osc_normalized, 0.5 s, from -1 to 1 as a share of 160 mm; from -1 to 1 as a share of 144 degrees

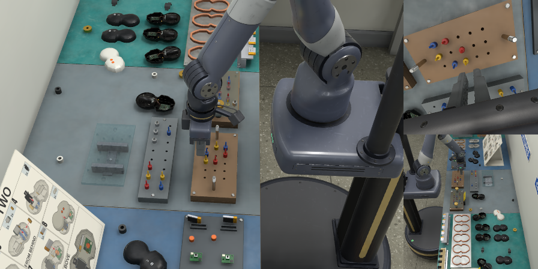R 353 143 888, 1 0 -100, 2 100 0, 12. Base. Camera 313 1020 1902, 3 -67 -74, -100 -5 0

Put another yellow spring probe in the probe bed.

[0.470, 0.237, 0.008, 0.000, 0.000, 0.000, 0.77, 0.000, 0.000, 0.000]
